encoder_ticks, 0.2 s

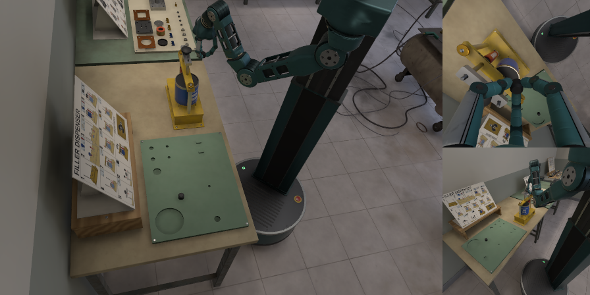R joints 86 42 105 -19 -110 -163, 80 -487 1091, 0 1 -100, 43 90 1, 18, tips 0 -17 152, 15 9 152, -15 9 152. Torso joints 721. Base. Camera 1084 73 1974, -56 -22 -80, -51 85 13
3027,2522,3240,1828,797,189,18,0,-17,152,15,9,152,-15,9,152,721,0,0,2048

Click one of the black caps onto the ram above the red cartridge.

3028,2618,3119,1781,810,244,3,0,-5,146,2,1,144,-2,1,144,721,0,0,2048
